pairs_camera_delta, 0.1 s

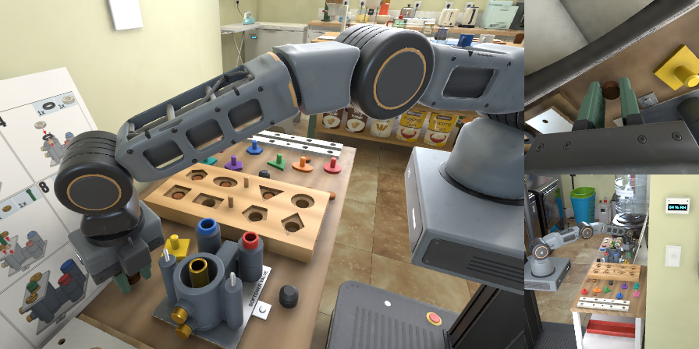R -196 147 416, -10 79 60, 66 -40 63, 22. Base. Camera 380, 2 -84 -54

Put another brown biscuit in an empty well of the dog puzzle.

position x=+10 y=-32 z=+0 grip=-1 | base forward=+0 left=+0 turn_left=+0.0
